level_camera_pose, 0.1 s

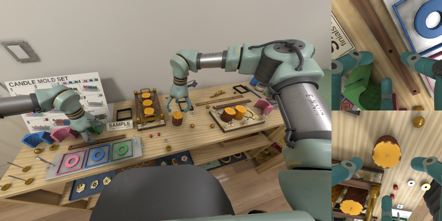R 63 410 433, 0 100 0, -4 0 -100, 77, tips 0 -47 146, 40 23 146, -40 23 146. L -366 487 309, 0 100 0, 26 0 -97, 46, tips 0 31 147, 27 -15 146, -26 -15 147. Base. Head -4 45. Camera 549, 0 71 70, 100 0 0
R516602358500600500496500400077t500500500i500500500m500500500 L409622327500600500526500403046t500500500i500500500m500500500 B500500500 E500500

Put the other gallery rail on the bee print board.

R517607359500600500496500400078t500499500 L408626328500600500525500403046i501499500
